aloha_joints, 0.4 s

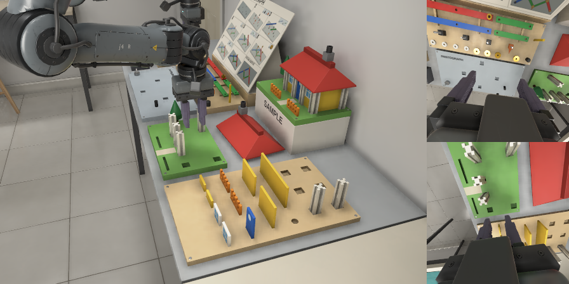R joints -29 18 -31 113 5 -80 -60, 196 -138 131, 0 0 -100, 100 1 0, 31. L joints -22 -2 5 117 6 -94 -11, 300 280 196, 0 0 -100, 0 -100 0, 94. Torso joints 687. Base. Camera 2 -941 611, 24 80 -55, 95 -30 -1
[-0.391, -0.027, 0.084, 2.035, 0.109, -1.643, -0.197, 1.00, -0.499, 0.307, -0.533, 1.972, 0.081, -1.395, -1.053, 0.33, 0.687, 0.000, 0.000, 0.000]

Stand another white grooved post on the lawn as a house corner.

[-0.391, -0.026, 0.083, 2.035, 0.109, -1.643, -0.195, 1.00, -0.500, 0.080, -0.109, 1.960, -0.131, -1.457, -1.316, 0.33, 0.687, 0.000, 0.000, 0.000]
